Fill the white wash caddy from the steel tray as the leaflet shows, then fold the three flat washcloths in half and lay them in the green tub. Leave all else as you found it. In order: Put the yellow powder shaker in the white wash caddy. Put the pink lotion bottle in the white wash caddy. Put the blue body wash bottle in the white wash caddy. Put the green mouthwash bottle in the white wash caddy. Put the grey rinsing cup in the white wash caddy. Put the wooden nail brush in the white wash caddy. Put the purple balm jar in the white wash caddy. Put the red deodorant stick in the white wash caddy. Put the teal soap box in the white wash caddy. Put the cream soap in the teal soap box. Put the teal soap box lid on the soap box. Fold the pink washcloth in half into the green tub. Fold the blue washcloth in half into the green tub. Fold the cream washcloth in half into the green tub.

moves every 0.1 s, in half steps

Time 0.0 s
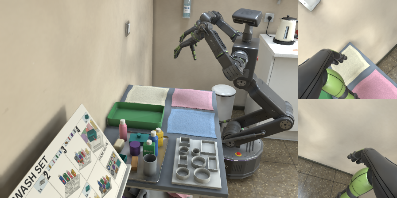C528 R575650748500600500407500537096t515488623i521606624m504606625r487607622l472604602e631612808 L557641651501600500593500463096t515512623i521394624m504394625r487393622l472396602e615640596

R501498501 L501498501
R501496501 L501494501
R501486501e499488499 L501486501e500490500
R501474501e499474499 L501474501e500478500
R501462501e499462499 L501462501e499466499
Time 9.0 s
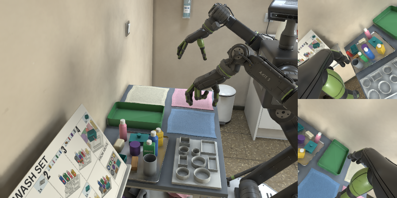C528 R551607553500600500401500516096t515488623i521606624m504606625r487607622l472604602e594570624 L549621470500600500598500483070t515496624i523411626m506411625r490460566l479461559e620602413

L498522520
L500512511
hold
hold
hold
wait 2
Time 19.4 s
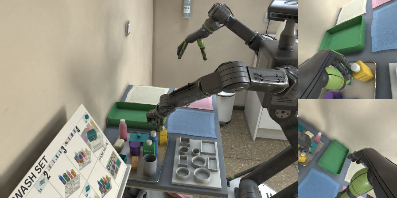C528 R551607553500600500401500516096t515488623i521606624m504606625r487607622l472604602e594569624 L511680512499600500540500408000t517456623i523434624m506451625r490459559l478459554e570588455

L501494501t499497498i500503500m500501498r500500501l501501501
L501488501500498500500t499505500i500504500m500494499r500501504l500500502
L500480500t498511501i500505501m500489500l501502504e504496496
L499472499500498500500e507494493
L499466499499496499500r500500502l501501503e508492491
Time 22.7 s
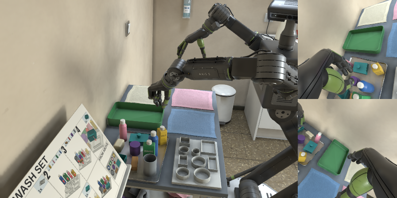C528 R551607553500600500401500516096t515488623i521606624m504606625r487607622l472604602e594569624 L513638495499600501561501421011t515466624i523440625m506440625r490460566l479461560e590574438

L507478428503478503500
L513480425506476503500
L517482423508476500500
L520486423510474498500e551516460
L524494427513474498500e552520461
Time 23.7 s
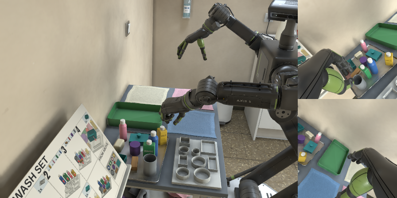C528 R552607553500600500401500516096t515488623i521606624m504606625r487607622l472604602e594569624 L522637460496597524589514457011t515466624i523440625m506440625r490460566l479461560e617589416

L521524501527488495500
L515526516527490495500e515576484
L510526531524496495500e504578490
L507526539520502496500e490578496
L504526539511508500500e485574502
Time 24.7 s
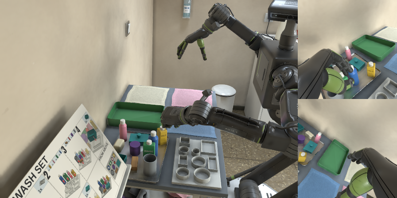C528 R551607553500600500401500516096t515488623i521606624m504606625r487607622l472604602e594570624 L524651479506589545585519451011t515466624i523440625m506440625r490460566l479461560e610623416

L493502567490526505500e444522528
L494498568488526508500e442514531
L494494568486526509500e443508532
L494490565485526508500e446500532
L495488561483524509500e445490533
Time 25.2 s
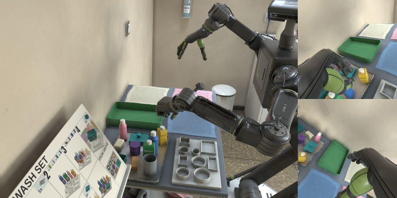C528 R551607553500600500401500516096t515488623i521606624m504606625r487607622l472604602e594569624 L522652496511594533569516429011t515466624i523440625m506440625r490460566l479461560e595626425

L495484555482522511500e452488532
L498484550482520511500e454484531
L497482544482520511500e459480530
L499482540483518509500e463478528
L498480534483516509500e467476527
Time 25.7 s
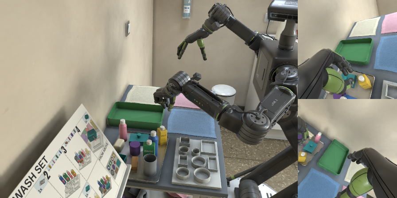C528 R551607553500600500401500516096t515488623i521606624m504606625r487607622l472604602e594569624 L520648508507599515553509415011t515466624i523440625m506440625r490460566l479461560e583621433

L498482528483512509500e473478524
L500484524486510509500e480482519
L501486520489508506500e481480518
L501488514490508505500
L502492510493506505500
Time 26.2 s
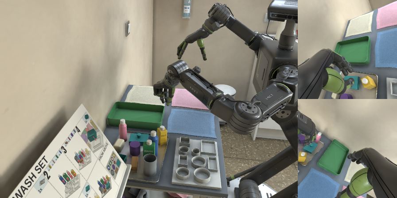C528 R551607553500600500401500516096t515488623i521606624m504606625r487607622l472604602e594570624 L519645513502600503545502411011t515466624i523440625m506440625r490460566l479461560e578616438

L502492507496504504500
L502494504
hold
hold
L503504503t500507500i500493500m500493500
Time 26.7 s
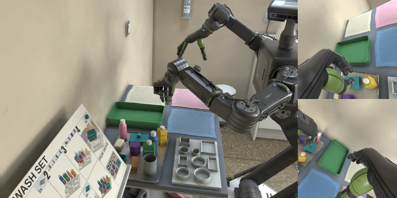C528 R551607553500600500401500516096t515488623i521606624m504606625r487607622l472604602e594569624 L519644514500600500542500409012t515467624i523440625m506440625r490460566l479461560e577615439

L502512504t500519500i500481500m500481500
L499520504499502499500t500524500i500476500m500478500
L499528504t500518500m500483500
L499536507500504500500
L499540507
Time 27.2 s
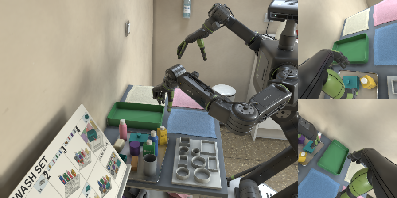C528 R551607553500600500401500516096t515488623i521606624m504606625r487607622l472604602e594569624 L518652515500600500540500408061t515491624i523415626m506415625r490460566l479461560e577618439

L497542509500504500500
L497542509500506500500e497512506
L496542507
L497540506499504501500
L499538507500504500500
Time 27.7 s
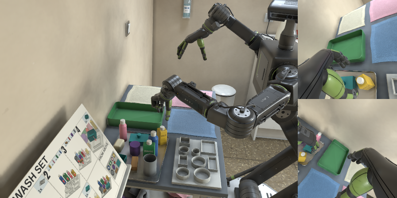C528 R551607553500600500401500516096t515488623i521606624m504606625r487607622l472604602e594569624 L517664516500600499536499407062t515492624i523415625m506415625r490460566l479461560e576622441

L497530506500504500500
L499522504
L502516504
hold
L501500501
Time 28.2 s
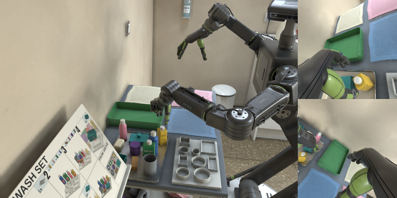C528 R551607553500600500401500516096t515488623i521606624m504606625r487607622l472604602e594569624 L516669517501600500535499406062t515492624i523415625m506415625r490460566l479461560e576625442

hold
hold
L503504500
L503512500
L501524499500498500500
L501532499501496499500
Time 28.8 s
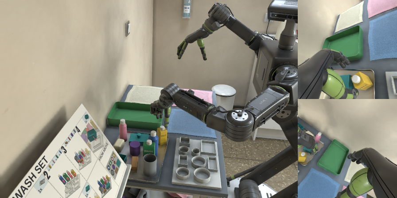C528 R551607553500600500401500516096t515488623i521606624m504606625r487607622l472604602e594569624 L516673516501600500536499407062t515492624i523415625m506415625r490460566l479461560e576626442

L501538499
L500540500500498500500
L501540501
L503536503
L504526501
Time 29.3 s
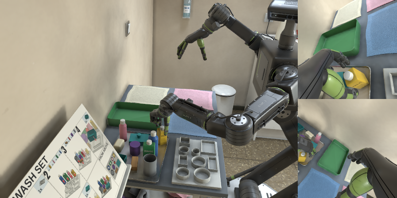C528 R551607553500600500401500516096t515488623i521606624m504606625r487607622l472604602e594569624 L516684516501600500537499407062t515492624i523415625m506415625r490460566l479461560e577631442

L503518500
L501508501
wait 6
L501496501
hold
hold
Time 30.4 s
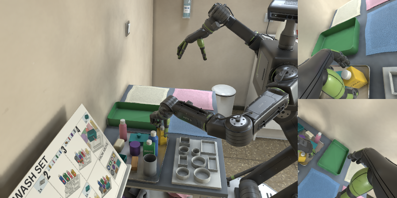C528 R551607553500600500401500516096t515488623i521606624m504606625r487607622l472604602e594569624 L516686516501600500537499407062t515492624i523415625m506415625r490460566l479461560e577632443

hold
Lt500493500i500505500m500505500
hold
Lm500505500
Lt500496500i500505500m500505500
Lt500496500i500505500m500505500
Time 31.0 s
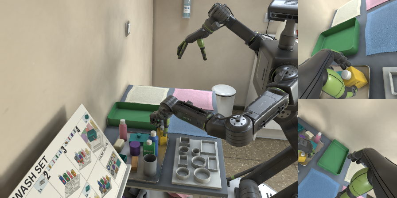C528 R551607553500600500401500516096t515488623i521606624m504606625r487607622l472604602e594569624 L516686516501600500537499407047t515484624i523422626m506422625r490460566l479461560e577632443

Li500505500m500505500
Lt500496500i500505500m500505500
Li500505500m500505500
Lt500496500i500505500m500505500
Lt500496500i500505500m500505500
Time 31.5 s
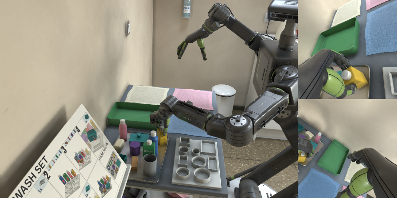C528 R551607553500600500401500516096t515488623i521606624m504606625r487607622l472604602e594569624 L516686516501600500537499407036t515480624i523429626m506429625r490460566l479461560e577632443

Lt500501500i500503500m500501500
Lt500495499i500502499m500502499r500500499
Lt501489498i500504499m500504498r500500497l501500498
Lt501484497i499506498m500506498
Lt501486497r500500497l501500497
Lt501486497i499508498m499507498r500500497
Lr500500497l501500497
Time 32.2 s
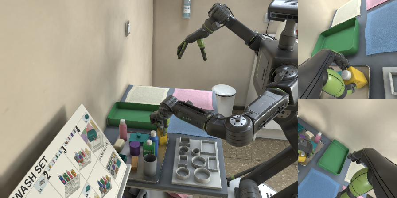C528 R551607553500600500401500516096t515488623i521606624m504606625r487607622l472604602e594569624 L516686516501600500537499407033t515478624i523430625m506430625r490460562l479461556e577632443

Lr500500497
hold
L503492503m500507498r500499497l500500498
L503484503
L503472500e497484497
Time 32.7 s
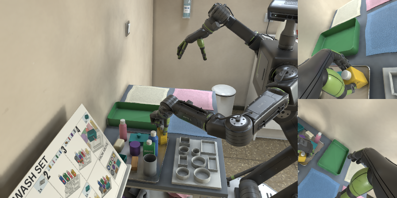C528 R551607553500600500401500516096t515488623i521606624m504606625r487607622l472604602e594569624 L516685516501600500537499407033t515479624i523430625m506430625r490460558l479461553e577632443

L503464500r500499498l500499499
L506460500500496500500
L508460500500492500500
L514466499500484500500r499499499l500499499
L520480499500474500500
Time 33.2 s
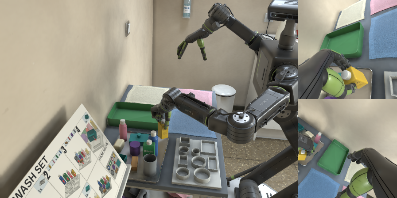C528 R551607553500600500401500516096t515488623i521606624m504606625r487607622l472604602e594569624 L517676515501600500543500410033t515479624i523430625m506430625r490459556l479460552e578627440

L524490498500468500500
L525494499500468500500
L524496498500468500500
L524496498500468500500
L527496498499468499500
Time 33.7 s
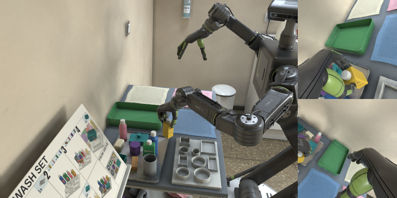C528 R551607553500600500401500516096t515488623i521606624m504606625r487607622l472604602e594569624 L523674514501600500568500426033t515479624i523430625m506430625r490458556l478459551e583626435

L527498498499466499500
L524498498499466499500
L524496498500468500500e504496496
L524494498500468500500
L525494496500468500500
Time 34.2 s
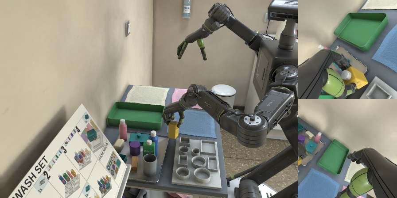C528 R551607553500600500401500516096t515488623i521606624m504606625r487607622l472604602e594569624 L529674513501600500587499450033t515479624i523430625m506430625r490458556l478459551e584625433

L525496496500468500500
L524496498500466500500
L525496499499466499500
L530498497499468499500
L532500497500476500500
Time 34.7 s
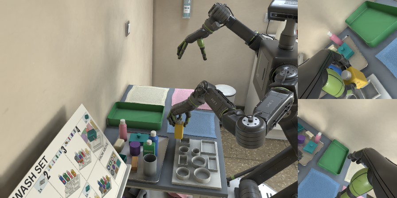C528 R551607553500600500401500516096t515488623i521606624m504606625r487607622l472604602e594569624 L536674512501600500598499479033t515479624i523430625m506430625r490458556l478459551e584627434

L532504497500488500500
L531504496
L525504496
L518504498
hold
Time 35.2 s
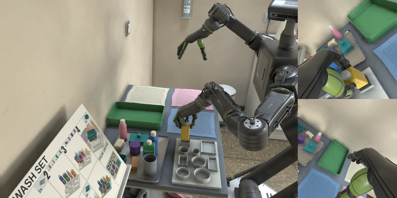C528 R552607553500600500401500516096t515488623i521606624m504606625r487607622l472604602e594569624 L543676511501600500599499484033t515479624i523430625m506430625r490458556l478459551e586629432

hold
hold
L503500503
L503504503500502503500
L503508503
L503512503
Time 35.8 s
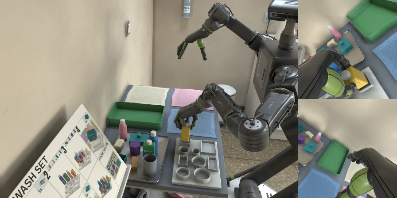C528 R551607553500600500401500516096t515488623i521606624m504606625r487607622l472604602e594569624 L543677511500600500599500483033t515479624i523430625m506430625r490458556l478459551e586629432

L503516503
L503518503
L501516501
L501514501e499500501
L501510501
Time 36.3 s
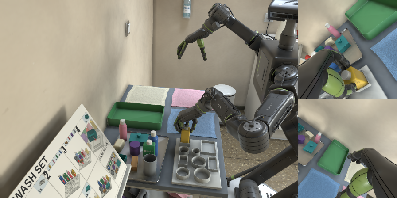C528 R551607553500600500401500516096t515488623i521606624m504606625r487607622l472604602e594569624 L543682511500600500599500483033t515479624i523430625m506430625r490458556l478459551e586631432

L501506501
hold
hold
hold
L503500503t500493499i500504500m500504499r500499500
L503502503t501500500i500501500m500501500r500500499
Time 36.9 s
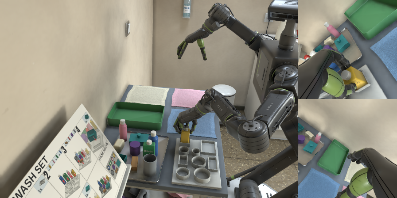C528 R551607553500600500401500516096t515488623i521606624m504606625r487607622l472604602e594569624 L543683511500600500599500483033t515479624i523430625m506430625r490458556l478459551e586631433

Lt500502500i500498500m500498500r500501500
Lt500504500i500496500m500496500r500501500
L503500500t500510500i500489500m500488500r500501502l500501502
Lt500508500i500490500m500489500r500501504l501502503
Lt500505500r500501507l501501505
